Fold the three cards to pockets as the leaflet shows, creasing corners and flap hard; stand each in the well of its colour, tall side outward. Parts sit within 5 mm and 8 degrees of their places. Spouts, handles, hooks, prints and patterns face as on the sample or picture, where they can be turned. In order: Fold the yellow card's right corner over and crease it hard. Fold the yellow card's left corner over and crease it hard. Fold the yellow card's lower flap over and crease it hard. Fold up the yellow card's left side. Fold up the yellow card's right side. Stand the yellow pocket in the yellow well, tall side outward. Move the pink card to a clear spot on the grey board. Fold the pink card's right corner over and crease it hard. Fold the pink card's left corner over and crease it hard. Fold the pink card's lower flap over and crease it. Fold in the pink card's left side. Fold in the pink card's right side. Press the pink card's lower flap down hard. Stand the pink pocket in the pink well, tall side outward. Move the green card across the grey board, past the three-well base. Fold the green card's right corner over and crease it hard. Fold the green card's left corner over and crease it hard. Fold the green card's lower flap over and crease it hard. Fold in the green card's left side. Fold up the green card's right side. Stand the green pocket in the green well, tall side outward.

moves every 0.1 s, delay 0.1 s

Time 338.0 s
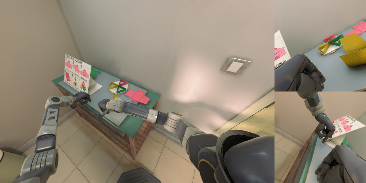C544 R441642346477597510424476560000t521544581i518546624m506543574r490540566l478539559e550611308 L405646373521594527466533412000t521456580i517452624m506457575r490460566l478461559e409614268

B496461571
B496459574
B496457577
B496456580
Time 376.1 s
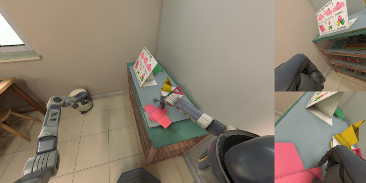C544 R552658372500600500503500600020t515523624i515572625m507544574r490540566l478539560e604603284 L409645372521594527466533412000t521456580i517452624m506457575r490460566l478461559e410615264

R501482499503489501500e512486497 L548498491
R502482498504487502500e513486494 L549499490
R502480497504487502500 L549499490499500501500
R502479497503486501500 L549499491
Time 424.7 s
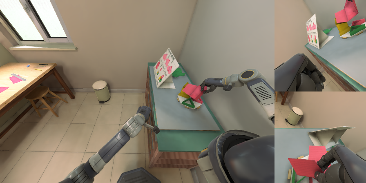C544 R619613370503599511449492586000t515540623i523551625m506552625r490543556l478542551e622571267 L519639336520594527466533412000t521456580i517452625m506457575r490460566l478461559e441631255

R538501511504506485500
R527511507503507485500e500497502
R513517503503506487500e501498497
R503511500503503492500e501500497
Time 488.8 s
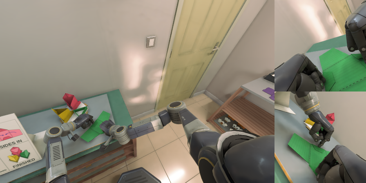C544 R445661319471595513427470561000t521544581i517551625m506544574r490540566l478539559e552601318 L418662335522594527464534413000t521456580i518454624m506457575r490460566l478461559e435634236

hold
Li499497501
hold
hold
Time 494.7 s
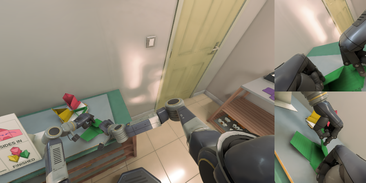C544 R445661319477597510425476562000t521544581i517550625m506544574r490540566l478539559e550598320 L423654332521594527464533413000t521456580i517451625m506457575r490460566l478461559e438635233

L484489470506501497500i499498501
L480501461511501495500i500501500
L479510459514501493500
L481517460514501493500
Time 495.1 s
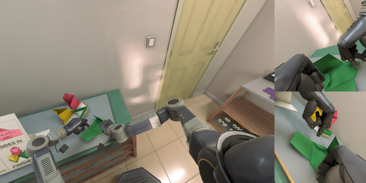C544 R445661319477597510425476562000t521544581i517550625m506544574r490540566l478539559e550598320 L417650320525590535465542416000t521456580i517450625m506457575r490460566l478461559e444636230

L483520466513501493500
Ri498511502 L486521473512501494500
L491520484507500496500
L497517494
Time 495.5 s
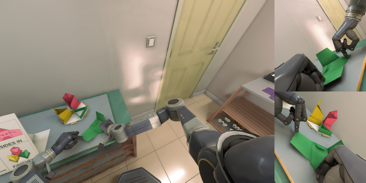C544 R445661319477597510425476562000t521544581i517551625m506544574r490540566l478539559e550598320 L410657305534578553470562428000t521456580i517452625m506457575r490460566l478461559e449636229

L501510502
L504502507
L504494508
Ri498510502 L504487508
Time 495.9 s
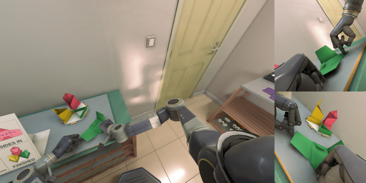C544 R445661319477597510425476562000t521544581i517551625m506544574r490540566l478539559e550598320 L410662305535576554471564429000t521456580i517452625m506457575r490460566l478461559e449636229

L507482513
L510479518
Ri498509501 L512480523
Ri498508501 L513483526500500501500
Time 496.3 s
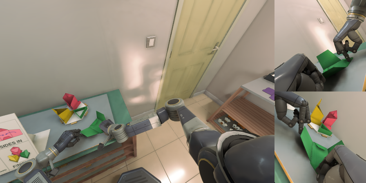C544 R445661319477597510425476562000t521544581i517552626m506544574r490540566l478539559e550598320 L413654311535577554471563428000t521456580i517453624m506457575r490460566l478461559e449636228

L514488529495500503500
L515493531490500505500i500499500
Ri498507501 L515500530487499506500
L514507527486499507500i500498501
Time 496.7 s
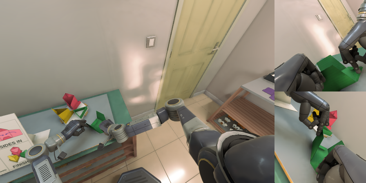C544 R445661319477597510425475562000t521544581i517552626m506544574r490540566l478539559e550598320 L419649324532582547468556424000t521456580i517453624m506457575r490460566l478461559e445636230

L512511522486499507500
L509512517488499506500i499497501
Ri498506501 L505508510493499504500i499497501
Li499497501
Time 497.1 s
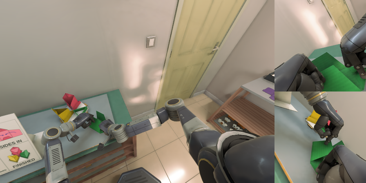C544 R445661319477597510425475562000t521544581i517552626m506544574r490540566l478539559e550598320 L424654333523593528464535414000t521456580i518453624m506457575r490460566l478461559e438635234

L500500499
Ri499506501
hold
hold
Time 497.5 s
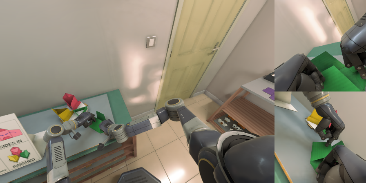C544 R445661319477597510425475562000t521544581i517551626m506544574r490540566l478539559e550598320 L424655334521594527464533413000t521456580i517451625m506457575r490460566l478461559e437635235

Ri499505501
L499501500i500501500
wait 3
Ri499504501 L486493507e482496508
L470484515
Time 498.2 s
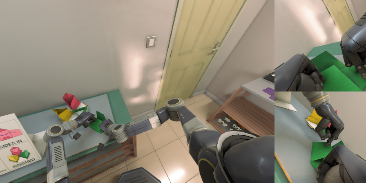C544 R445661319477597510425475562000t521544581i517551625m506544574r490540566l478539559e550598320 L424655334521594527464533413000t521456580i517452625m506457575r490460566l478461559e437635235

L464478518i500501500
Ri499502500 L468476517
L481483510
Li500499500
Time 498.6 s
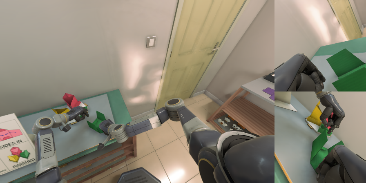C544 R445661319477597510425475562000t521544581i517551626m506544574r490540566l478539559e550598320 L410646341522594527464533413000t521456580i517453624m506457575r490460566l478461559e423630243

Ri499502500
hold
Li500498501
Li500498501
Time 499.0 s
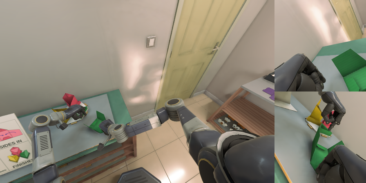C544 R445661319477597510425475562000t521544581i517551625m506544574r490540566l478539559e550598320 L408645342521594527464533413000t521456580i518454624m506457575r490460566l478461559e421629244

hold
Lt500499506i499492502m500500503
Lt498505525i500480504m499496520
Lt496527541i501460503m499475542l501500500
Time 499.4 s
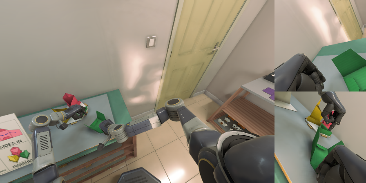C544 R445661319477597510425475562000t521544581i517551625m506544574r490540566l478539559e550598320 L408645342521594527464533413000t521456581i518452625m506457575r490460566l478461559e422629244

Lt494551536i503452500m500451545
Lt496548520i503460497m501443530
Lt498533503i504480497m501466510
Li504488497m501480500
